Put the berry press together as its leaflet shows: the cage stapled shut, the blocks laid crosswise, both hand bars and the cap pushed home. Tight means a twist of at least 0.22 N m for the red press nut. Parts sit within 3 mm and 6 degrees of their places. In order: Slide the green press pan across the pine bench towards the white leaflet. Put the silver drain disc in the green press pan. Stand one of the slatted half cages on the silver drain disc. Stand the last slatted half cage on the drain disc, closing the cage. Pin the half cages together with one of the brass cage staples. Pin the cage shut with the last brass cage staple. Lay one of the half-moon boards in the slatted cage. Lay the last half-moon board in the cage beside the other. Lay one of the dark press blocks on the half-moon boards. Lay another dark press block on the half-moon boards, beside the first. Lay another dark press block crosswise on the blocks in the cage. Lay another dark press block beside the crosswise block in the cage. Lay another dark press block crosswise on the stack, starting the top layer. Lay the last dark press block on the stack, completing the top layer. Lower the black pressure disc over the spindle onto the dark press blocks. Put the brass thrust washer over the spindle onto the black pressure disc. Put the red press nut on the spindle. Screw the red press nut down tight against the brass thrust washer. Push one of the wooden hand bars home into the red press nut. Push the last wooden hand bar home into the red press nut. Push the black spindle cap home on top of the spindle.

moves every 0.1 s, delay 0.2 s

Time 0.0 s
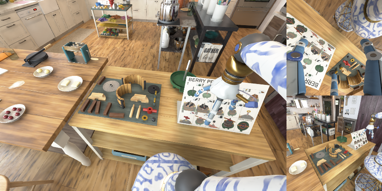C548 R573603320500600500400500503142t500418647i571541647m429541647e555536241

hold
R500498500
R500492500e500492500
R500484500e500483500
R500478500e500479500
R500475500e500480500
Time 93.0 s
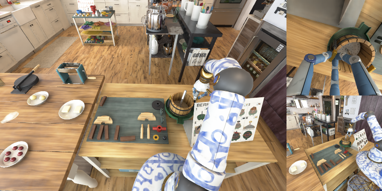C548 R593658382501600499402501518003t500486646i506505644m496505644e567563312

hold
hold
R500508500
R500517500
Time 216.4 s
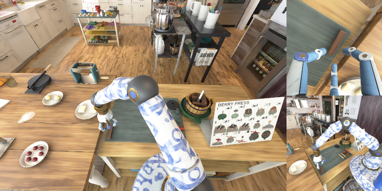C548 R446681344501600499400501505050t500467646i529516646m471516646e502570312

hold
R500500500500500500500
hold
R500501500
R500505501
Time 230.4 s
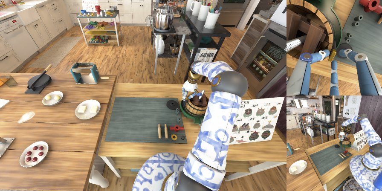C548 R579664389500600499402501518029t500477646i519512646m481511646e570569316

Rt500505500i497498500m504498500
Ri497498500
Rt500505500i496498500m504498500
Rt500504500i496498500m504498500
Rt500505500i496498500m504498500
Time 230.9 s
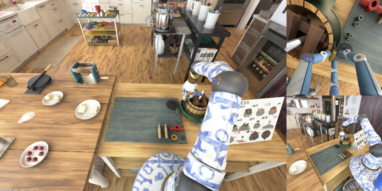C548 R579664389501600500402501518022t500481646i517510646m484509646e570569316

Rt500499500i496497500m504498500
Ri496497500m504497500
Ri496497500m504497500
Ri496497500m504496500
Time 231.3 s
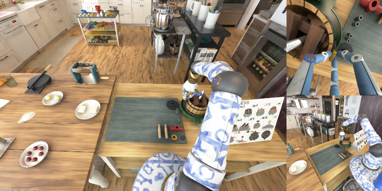C548 R580664389501600500402501518015t500483647i512507647m488508647e570569316

Ri496497500m505496500
Ri495497500m505496499
Rt500502499i499499499m502498498
Rt500513494i486492491m514490490
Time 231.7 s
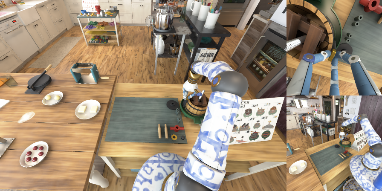C548 R579664389501600500402501518009t500481647i508505647m492506648e570569316

Rt500524487i475485478m526483478
Rt500530481i468481468m533479468
Rm532480468
Rt500528482i468481469
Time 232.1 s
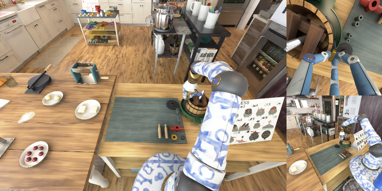C548 R579664389501600499402501518003t500484646i505503645m495504646e570569316

hold
hold
R500499501500502500500
R500499502500505500500
R500500502500506500500
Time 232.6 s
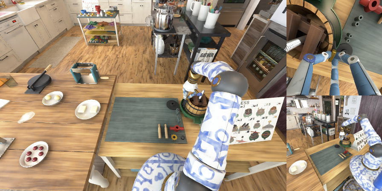C548 R579664389500600500402501518003t500484645i505503645m496504645e570569316

R500500501500505500500
R500500501500503500500
hold
hold
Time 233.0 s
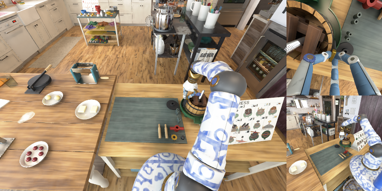C548 R579664390500600499403501525003t500484645i506503645m496505645e569569317

Rt500522488i474485478m525484478
Rt500508497i490494494m509494494
Rt500499500i501500500m499500500
Rt500499500i501501500m499500500
Rt500499499i501501499m499500499
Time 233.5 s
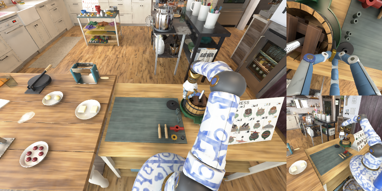C548 R579664390501600499403501526004t500484646i506504646m496505646e569569317

Rt500499499i501501499m499500499
Rt500495500i505503500m493503500
Rt500487500i513507501m483508500
Rt500490501i513507501m482508501
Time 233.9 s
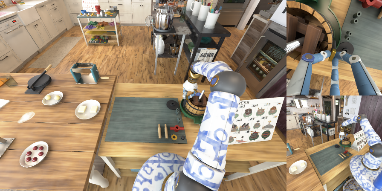C548 R579664390501600499403501526009t500481646i508505646m494507646e569569317

Rt500496501m489504501
Rt500502500m497501500
Rt500504500m500499500
hold
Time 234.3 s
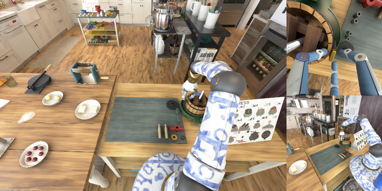C548 R580664390501600499403501526037t500470647i521512646m477514646e569569317

hold
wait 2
R500499499
R500495499
R500490500
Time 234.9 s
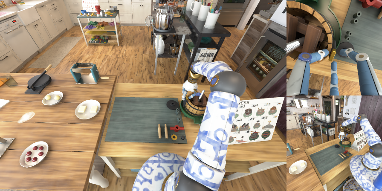C548 R579664390501600499403501526035t500474647i522513647m477513646e569569317

R500483500
R500480500
R500484500
R500489500
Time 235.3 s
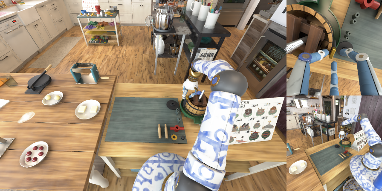C548 R579660390501600500403501526035t500474647i522513647m477513646e569567315

R500494500
hold
hold
hold
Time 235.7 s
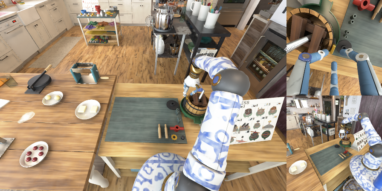C548 R579655390501600500403501526035t500474647i522513647m477513646e568566314

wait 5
R494502503500506500500t500495500i505503500m496503500
R487504506500512500500
R478506510500519500500
R472507512500526500500
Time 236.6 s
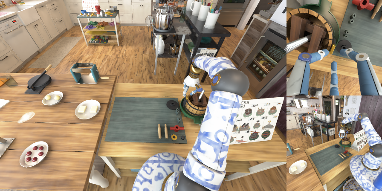C548 R578655391500600499404501530038t500473647i523513647m477513646e567566315

R469508513500528500500
R471512513500526500500
R481527509500517500500
R492542504501508500500
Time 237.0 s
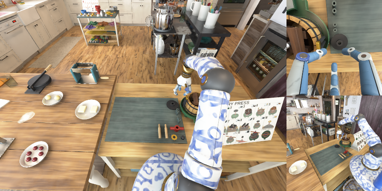C548 R567658396500600499421501561046t500469647i527516647m473516646e560569320

R498541501
R499532499
R500522499
R501514499
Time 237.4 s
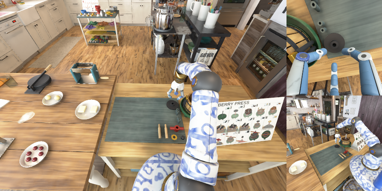C548 R562673398500600499432501574046t500469647i527516647m473516646e557576325

R501507500
R500504500
R500502500
hold
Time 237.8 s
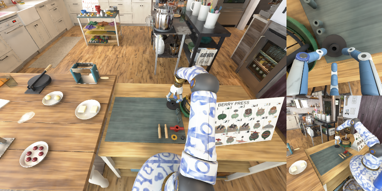C548 R562680398500600499432501573046t500469647i527516647m473516646e558579327

hold
R500505500
R500512500
R501520500
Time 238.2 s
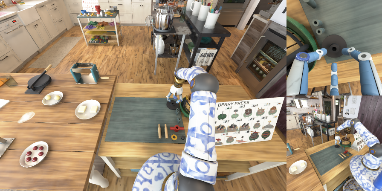C548 R562681398500600500432501573046t500469647i527516647m473516646e558579327

R501524500
R500521500
R500514500500500500500
R500507499
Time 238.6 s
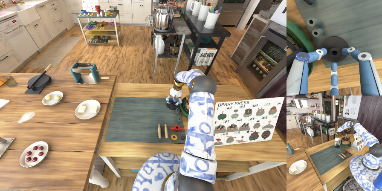C548 R562689398500600499432501573046t500469647i527516647m473516646e558584329

hold
hold
hold
Rt500505500i496498500m503498500
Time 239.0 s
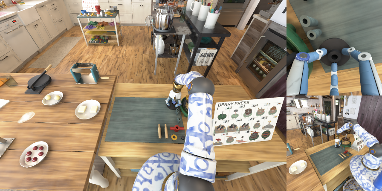C548 R562693398500600499432501573046t500469647i527516647m473516646e558586330

hold
Rt500505500i496498500m503498500
Rt500505500i496497500m504498500
Rt500505500i496497500
Rt500502500i496497500m503498500
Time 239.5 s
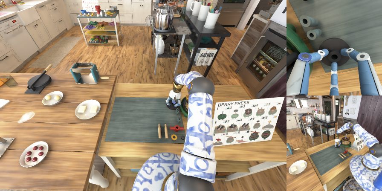C548 R562693398500600499432501573038t500474647i524514647m476514646e558586330

Rt500499500i499500500m504498501
Rm504498500
Rt500507498i492496497m506497498
Rt500519492i478488489m519489489
Rt500524488i472484482m526485482
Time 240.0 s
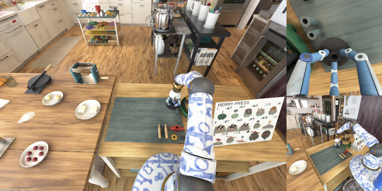C548 R562693398500600499432501573031t500476647i521512647m480512647e558586330

Rt500522489
R499495500i473484483m525486484
R500487500
R500476500t500522488i471483481m526486483
R500465500t500525486i468481478m530484480
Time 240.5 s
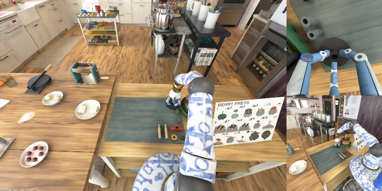C548 R562692398500600499432501573027t500479646i519512646m481510646e558586330

R500456500t500528484i466480474m533483476
R500450500t500529483i464479472m534482474
R500448500
R500447500
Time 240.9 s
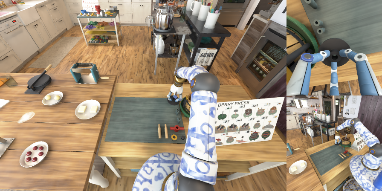C548 R562676398500600500432501573027t500479646i519512646m481510646e558578326

R500447500
R500447500
R505451499499501500500
R514457496499504500500
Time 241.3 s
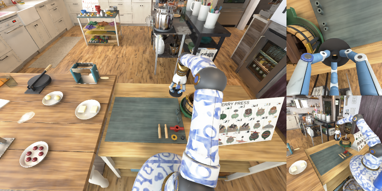C548 R562654398500600500432501573027t500480646i519512646m481510645e556569321

R527467493500508500500t500528484i465478472m534483475
R539477489500511500500
R546483486500513500500
R547486485500513500500
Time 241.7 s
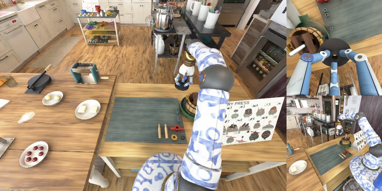C548 R571637396501600499439501579027t500480646i519512646m481511646e558564317

R547486486500513500500
R547485486500513500500
R541490487500511500500
R529499491500508499500
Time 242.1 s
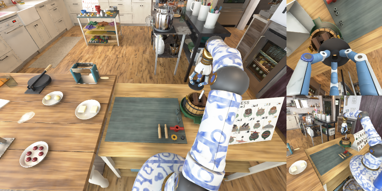C548 R591631389500600499456500590027t500480646i519512646m482511646e565563313

R516506495500505499500m535484475e510504499
R506509498e507502499
R501507499
R499504500500500500500
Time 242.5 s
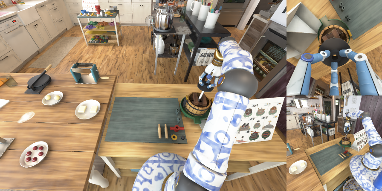C548 R602632386500600499466501594027t500480646i519512646m482511646e571564311

R500501500
hold
R500498499
hold
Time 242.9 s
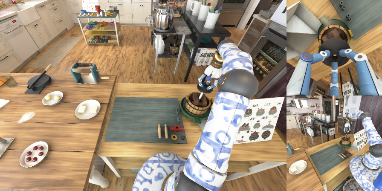C548 R603634386500600499466501594027t500480646i520512646m482511646e571565311

hold
hold
hold
R499498499
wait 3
R500498500
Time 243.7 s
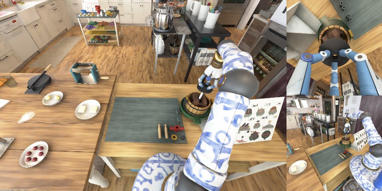C548 R602634386500600499466501594027t500480646i520512646m482511646e571564311

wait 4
R500505498i463479471m535485476
R501512497
R501513497
R501510499
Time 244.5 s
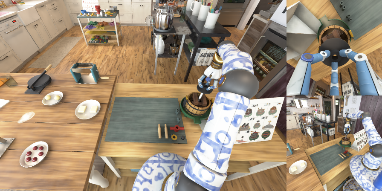C548 R602636385500600499466501594027t500480646i519512646m482512646e571564311

R500504499
R500500499
hold
hold
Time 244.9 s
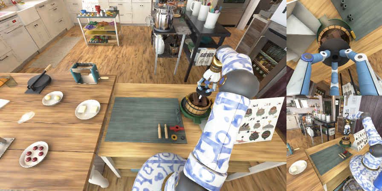C548 R603640385500600499466501594027t500480646i519513646m482512646e572564311

R500503500
R500510499
R500518499
R500523499
R500525499
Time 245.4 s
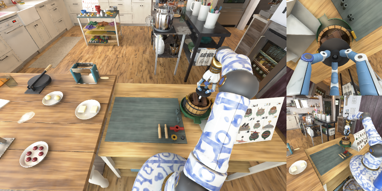C548 R603643385500600499466501594027t500480646i519513646m482512646e572565311

R500525499
R500518499
R500510499
R500504499
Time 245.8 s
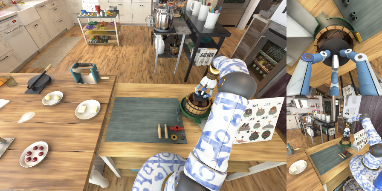C548 R603654385500600499466501594027t500481646i519513646m482512646e573568313

hold
hold
R500500499t500514493i479488488m520491490
Rt500499500i499500500m501500500
Ri501500500m499500500
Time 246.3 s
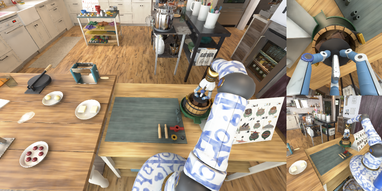C548 R603657385500600500466500594027t500480646i520513646m482512646e574569314

R500500500t500499500i501500500m499500500
Rt500498500i501500500m499500500
Rt500498500i501501500m499501500
Rt500492500i506502500m494503500
Ri507502500m493503500
Ri507502500m494502500
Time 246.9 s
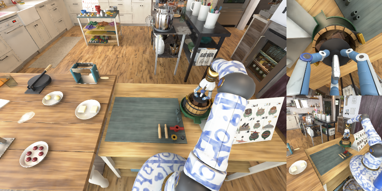C548 R603657385500600499466501594033t500477646i522514647m479514647e574569314

Rt500498501i505502500m496501500
Ri504501500m497500500
Rt500499500
Ri501500500m499500500
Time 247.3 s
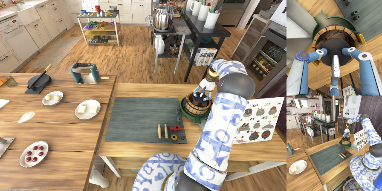C548 R603657385500600499466501594047t500470646i528516646m473516646e574569314

Ri498499500m501500500
R500496500i497499500
R500491500
R500479500i498499500m501499500
R500465500
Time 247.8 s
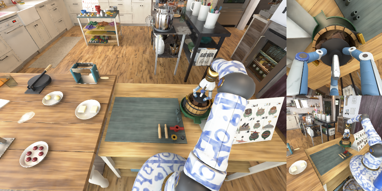C548 R603657385500600499466501594048t500469646i529516646m472516646e574568314

R499455499500501500500
R497452497499504500500
R491467490499512500500
R483496482500524501500
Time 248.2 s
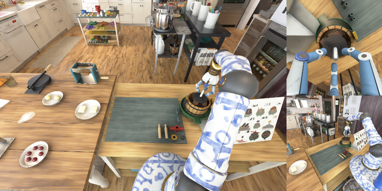C548 R603643385500600500467500594046t500469646i527515646m473515646e572564311

R479515476500531500500
R478520473500533500500
R477520473500533500500
R477520473499533501500
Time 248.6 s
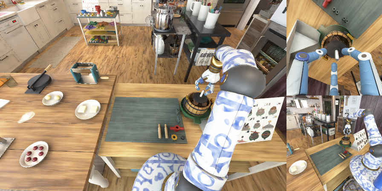C548 R596638378500600500498500600046t500469646i527515646m473515646e566556305

R477520474499533501500
R477520474500533500500
R478520474500533500500
R478520474500533501500
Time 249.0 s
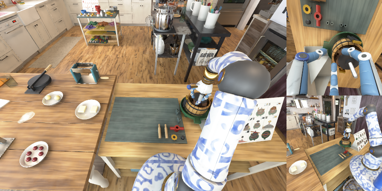C548 R586647366500600499547500588046t500469646i527515646m473515646e558549299

R477520474499533501500
R477520474499533500500
R477520474500533500500
R477520474500533500500
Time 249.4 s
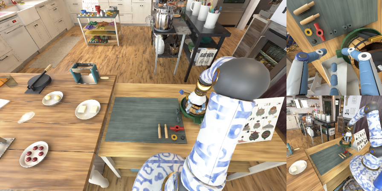C548 R576656355500600500584500554046t500469646i527515646m473515646e552545295

R478520474499533500500
R478520474500533500500
R477521474500533500500
R477520474500533501500
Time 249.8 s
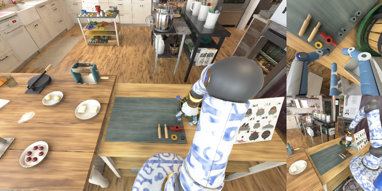C548 R566666343500600499600500505046t500469646i527515646m473515646e546543292

R480520477500529501500
R485521482500522500500
R491519489499513500500
R496516496499505500500
